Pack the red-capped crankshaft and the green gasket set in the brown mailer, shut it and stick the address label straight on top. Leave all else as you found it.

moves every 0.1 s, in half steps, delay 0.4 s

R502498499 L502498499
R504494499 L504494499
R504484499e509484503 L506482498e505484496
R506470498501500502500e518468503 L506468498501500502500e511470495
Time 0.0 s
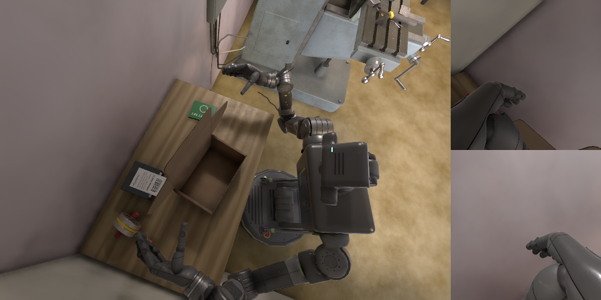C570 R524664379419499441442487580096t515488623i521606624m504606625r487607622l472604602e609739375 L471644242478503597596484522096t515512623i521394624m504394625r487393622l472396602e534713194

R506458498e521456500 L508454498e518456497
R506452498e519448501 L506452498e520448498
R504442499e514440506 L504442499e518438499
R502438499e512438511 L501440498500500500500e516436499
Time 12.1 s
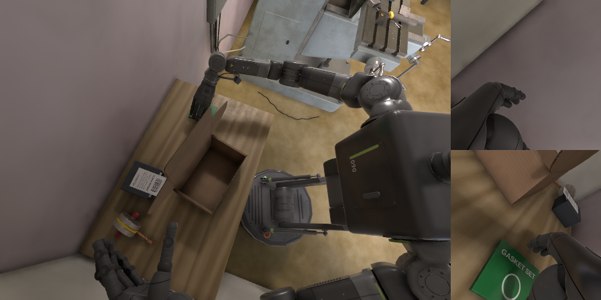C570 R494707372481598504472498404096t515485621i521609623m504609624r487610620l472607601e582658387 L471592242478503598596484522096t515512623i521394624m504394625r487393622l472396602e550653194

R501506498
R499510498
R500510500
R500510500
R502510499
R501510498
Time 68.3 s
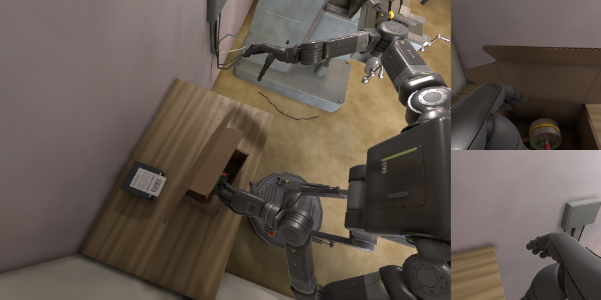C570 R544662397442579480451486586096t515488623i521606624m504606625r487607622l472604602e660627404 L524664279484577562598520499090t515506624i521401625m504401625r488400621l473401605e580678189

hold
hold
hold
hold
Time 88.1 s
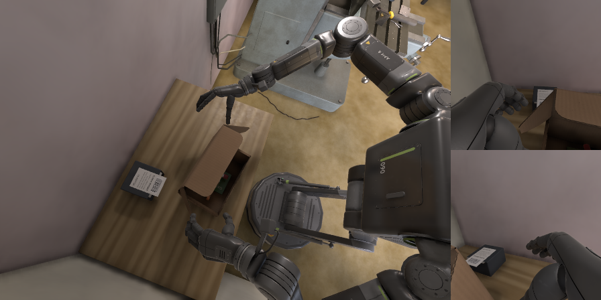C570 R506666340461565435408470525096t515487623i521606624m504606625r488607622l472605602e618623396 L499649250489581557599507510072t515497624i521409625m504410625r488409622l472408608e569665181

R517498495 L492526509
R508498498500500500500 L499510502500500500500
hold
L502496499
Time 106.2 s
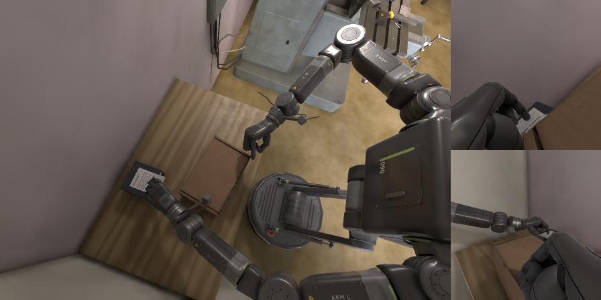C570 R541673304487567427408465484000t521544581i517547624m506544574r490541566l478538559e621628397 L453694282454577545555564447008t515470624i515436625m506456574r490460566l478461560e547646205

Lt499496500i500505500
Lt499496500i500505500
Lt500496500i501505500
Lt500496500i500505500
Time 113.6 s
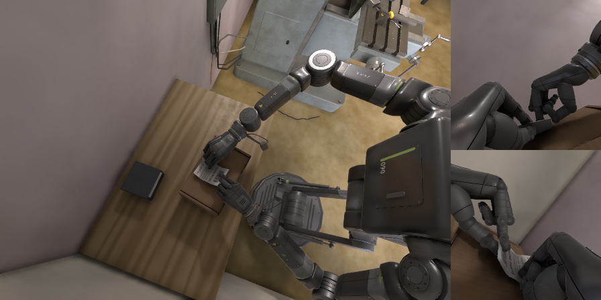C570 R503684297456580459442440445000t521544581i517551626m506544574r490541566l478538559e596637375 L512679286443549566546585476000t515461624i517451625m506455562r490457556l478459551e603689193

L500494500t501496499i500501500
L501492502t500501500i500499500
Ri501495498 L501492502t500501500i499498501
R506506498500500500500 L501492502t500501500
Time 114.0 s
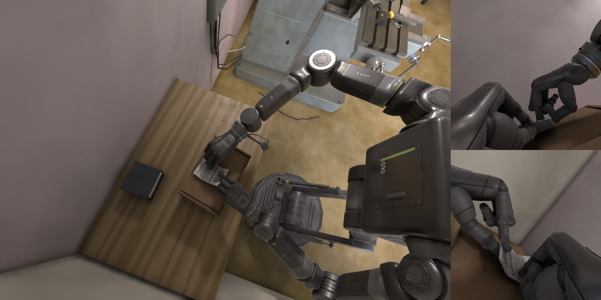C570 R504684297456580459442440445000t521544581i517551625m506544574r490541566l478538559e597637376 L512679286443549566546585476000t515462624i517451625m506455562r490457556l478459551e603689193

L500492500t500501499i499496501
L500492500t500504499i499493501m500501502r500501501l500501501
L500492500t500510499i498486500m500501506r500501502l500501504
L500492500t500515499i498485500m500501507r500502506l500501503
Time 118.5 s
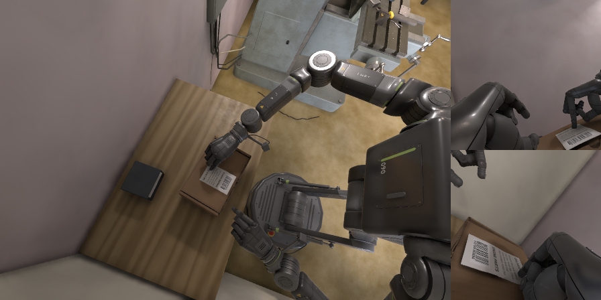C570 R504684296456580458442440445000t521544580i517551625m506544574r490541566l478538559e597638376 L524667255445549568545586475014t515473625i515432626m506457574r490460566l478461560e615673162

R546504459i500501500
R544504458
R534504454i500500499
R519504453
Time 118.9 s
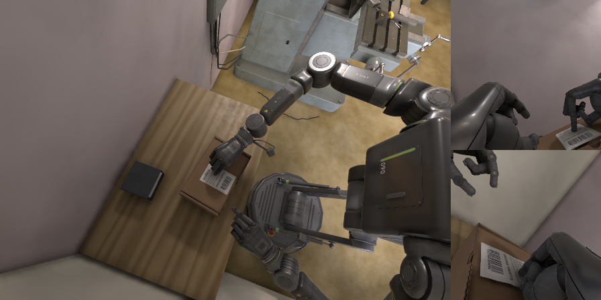C570 R510684291456580459442440445000t521544580i516553626m506544574r490541566l478538559e598639376 L524667255445549568545586475014t515473625i515432626m506457574r490460566l478461560e615673162

R492502465
R466502483
R450502507
R448504522
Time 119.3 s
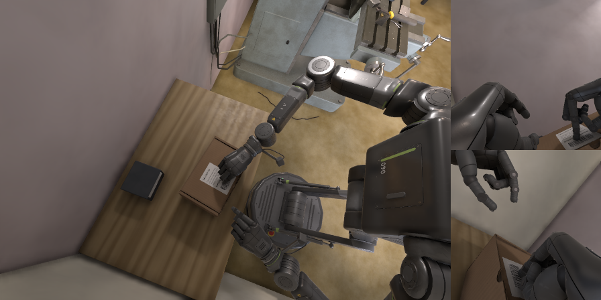C570 R517685282456580459442440445000t521544580i517551625m506544574r490541566l478538559e600643376 L524667255445549568545586475014t515473625i515432626m506457574r490460566l478461560e615673162

R447504533i499504501
R448504534i499504501
R451504540i499504501
R461504545
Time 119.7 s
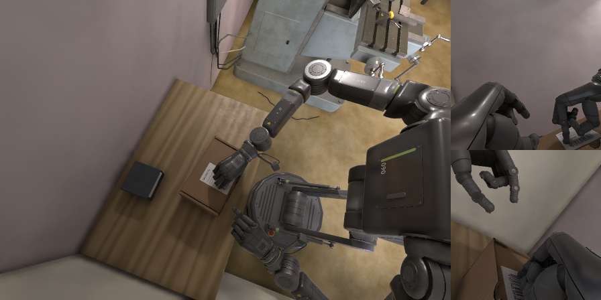C570 R511684280456580458442440445000t521544580i517549625m506544574r490541566l478538559e595643371 L524667255445549568545586475014t515473625i515432626m506457574r490460566l478461560e615673162

R486504552
R510504555
R533504542i500500499
R546504522
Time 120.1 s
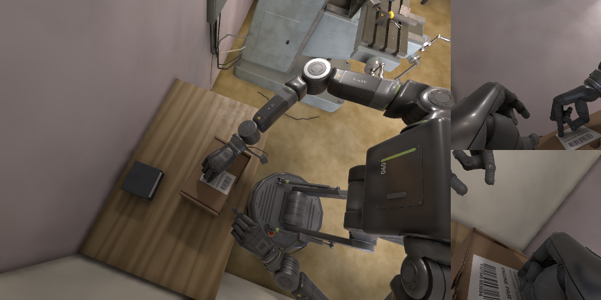C570 R501684286456580458442440445000t521544580i517551626m506544574r490541566l478538559e592639368 L524667255445549568545586475014t515473625i515432626m506457574r490460566l478461560e615673162

R554504499
R555504481i500499499
R557506473i500499499
R554506471
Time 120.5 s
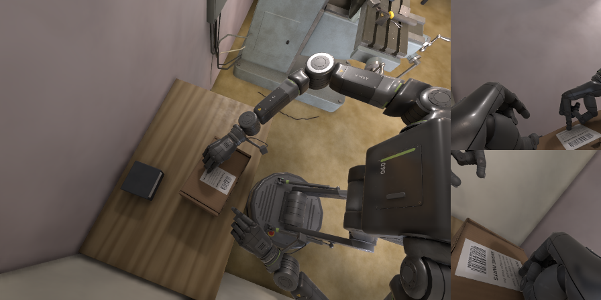C570 R504684294456580458442439445000t521544580i516553626m506544574r490541566l478538559e595638373 L524667255445549568545586475014t515473625i515432626m506457574r490460566l478461560e615673162

R550504472
R545504476
R529504485
hold
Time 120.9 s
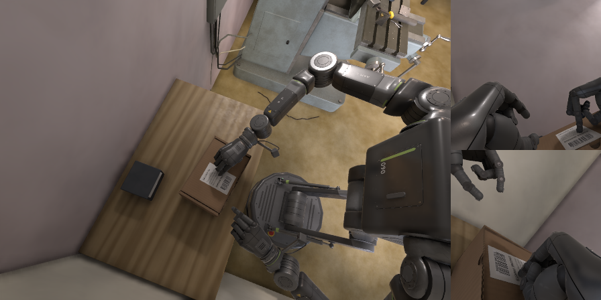C570 R514685291456580459442439445000t521544580i517550625m506544574r490541566l478538559e600641378 L524667255445549568545586475014t515473625i515432626m506457574r490460566l478461560e615673162

hold
Ri499502500
hold
R504490501i499503500 Lt500506500i500495500
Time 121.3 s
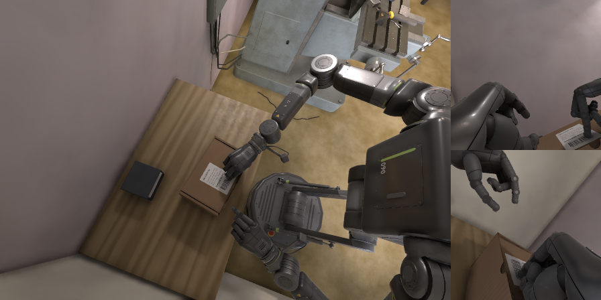C570 R521685287456580459442440445000t521544580i517549625m506544574r490541566l478538559e604644379 L524667255445549568545586475014t515473625i515432626m506457574r490460566l478461560e615673162

R509468503501498498500 Lt500511500i500490500
R516446510 Lt500516500i500485500
R520434523i500502501
R529434539i500501500 Lt500508500i500493500
R536428558i500499500
R538434564i500499500
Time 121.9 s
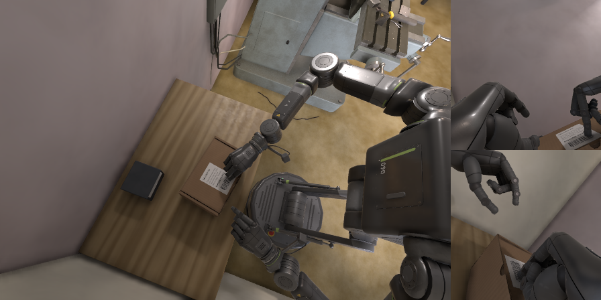C570 R522683287457580459442440445000t521544580i517548625m506544574r490541566l478538559e603642380 L524667255445549568545586475021t515478625i515428626m506457574r490460566l478461560e615673162

R531448553i500499500
R519468534
R508486514
hold
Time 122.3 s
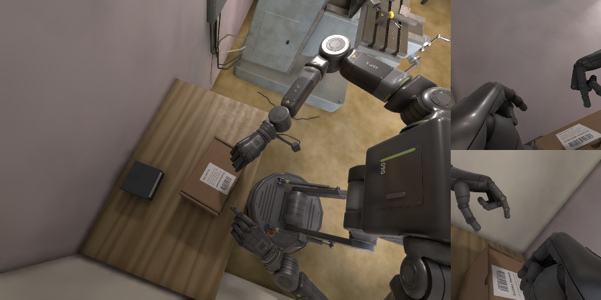C570 R527669294457580459442441444000t521544580i517549625m506544574r490541566l478538559e607629388 L524667255445549568545586475039t515490625i515416626m506457574r490460566l478461560e615673162

hold
L500498500
hold
hold
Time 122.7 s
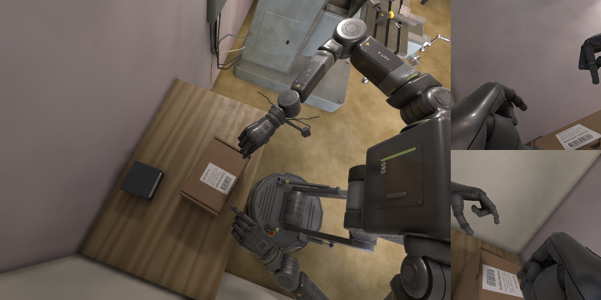C570 R531662301457580459442440445000t521544580i517548625m506544574r490541566l478538559e614621394 L524667255445549568545586475039t515491625i515416626m506457574r490460566l478461560e615673162

R498500501
L502498499
R499500502
hold
L501498502
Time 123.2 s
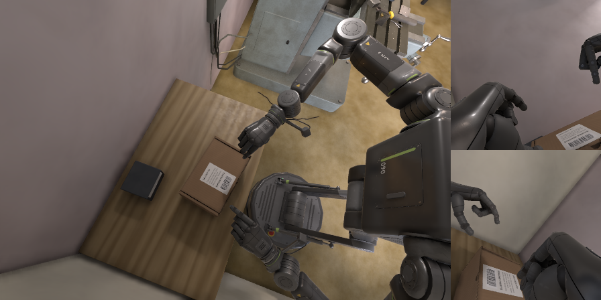C570 R531662301457580459442441444000t521544580i517548625m506544574r490541566l478538559e614621394 L524667255445549568545586475039t515491625i515416626m506457574r490460566l478461560e615673162

hold
Ri500501500
Rt500500507i499509502m500500504r500499501
R500498500t498492529i499528505m499501520r500498514l501499506
Rt495468543i498546503m498522542r499507538l500501527
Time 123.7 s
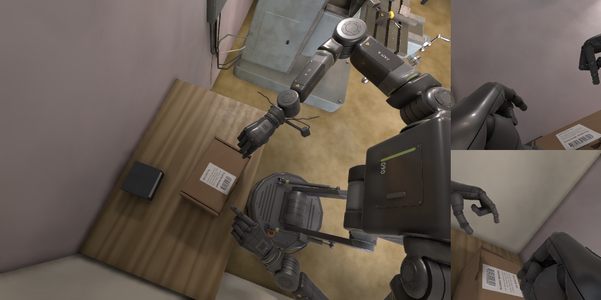C570 R531662302457580459442441444000t521544580i517548625m506544574r490541566l478538559e613621394 L524667255445549568545586475039t515491625i515416626m506457574r490460566l478461560e615673162

Rt495449535i502548499m498555545r497544554l497525547
Rt496453517i503530497m499554531r498562542l493560539
Rt498470501i502519496m500538510r499554519l494563517
Rt499487498i503510497m500519500r500526501l497543496
Rr500514498l500514495
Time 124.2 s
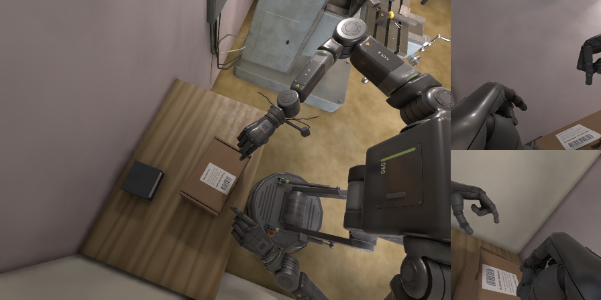C570 R531662301457580459442441444005t519537607i516570629m505545595r490538581l479536567e613621394 L524667255445549568545586475039t515491625i515416626m506457574r490460566l478461560e615673162

Rl501505498
hold
Rl500502499
hold
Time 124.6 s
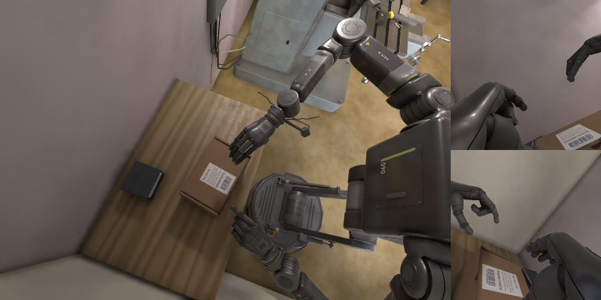C570 R531662301457580459442441444096t515488623i519605624m504602625r488599623l472600604e613621394 L524667255445549568545586475039t515491625i515416626m506457574r490460566l478461560e615673162

hold
hold
hold
hold
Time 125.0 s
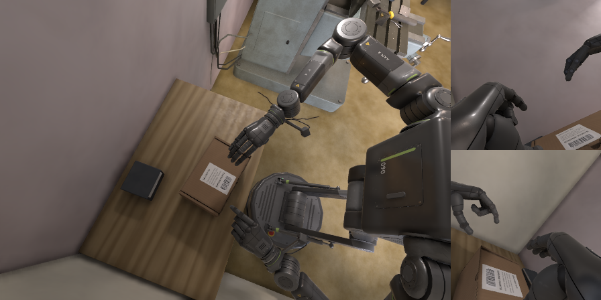C570 R531662301457580459442441444096t515488623i521606624m504606625r488607622l472603603e613621394 L524667255445549568545586475039t515491625i515416626m506457574r490460566l478461560e615673162

hold
hold
hold
hold
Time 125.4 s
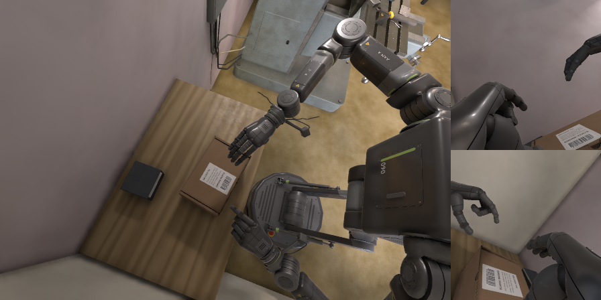C570 R531662301457580459442441444096t515488623i521606624m504606625r488607622l472604602e613621394 L524667255445549568545586475039t515491625i515416626m506457574r490460566l478461560e615673162

hold
hold
hold
hold
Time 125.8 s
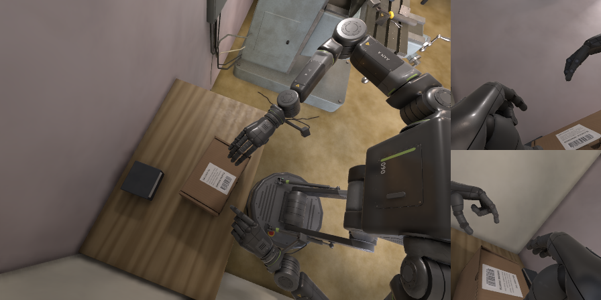C570 R531662301457580459442441444096t515488623i521606624m504606625r488607622l472604602e613621394 L524667255445549568545586475039t515491625i515416626m506457574r490460566l478461560e615673162

done
